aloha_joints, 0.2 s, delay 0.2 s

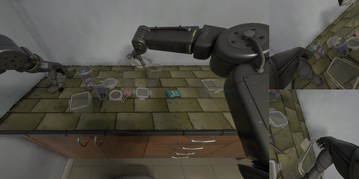R joints 113 11 -115 69 82 -57 33, 671 -32 179, 15 -30 -94, 90 43 1, 81, tips 12 -21 98, 18 99 99, 3 98 100, -10 95 99, -24 92 83. L joints 132 77 -117 119 80 -70 43, 485 328 194, 0 0 -100, -100 0 0, 81, tips 13 10 103, 18 -89 104, 3 -90 105, -11 -90 102, -24 -88 86. Torso joints 722. Base. Head 0 45. Camera 136 1 485, 71 0 -71, 0 -100 0
[2.295, 1.350, -2.036, 2.076, 1.389, -1.225, 0.754, 1.00, 0.013, 0.010, 0.103, 0.018, -0.089, 0.104, 0.003, -0.090, 0.105, -0.011, -0.090, 0.102, -0.024, -0.088, 0.086, 1.977, 0.186, -2.000, 1.204, 1.425, -0.999, 0.576, 1.00, 0.012, -0.021, 0.098, 0.018, 0.099, 0.099, 0.003, 0.098, 0.100, -0.010, 0.095, 0.099, -0.024, 0.092, 0.083, 0.722, 0.000, 0.000, 0.000, -0.003, 0.782]

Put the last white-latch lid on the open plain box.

[2.295, 1.348, -2.036, 2.076, 1.389, -1.225, 0.757, 1.00, 0.013, 0.010, 0.103, 0.018, -0.089, 0.104, 0.003, -0.090, 0.105, -0.011, -0.090, 0.102, -0.024, -0.088, 0.086, 1.877, -0.008, -1.977, 1.069, 1.364, -0.968, 0.574, 1.00, 0.011, -0.019, 0.098, 0.018, 0.093, 0.101, 0.003, 0.096, 0.100, -0.010, 0.095, 0.099, -0.024, 0.092, 0.083, 0.722, 0.000, 0.000, 0.000, -0.003, 0.782]
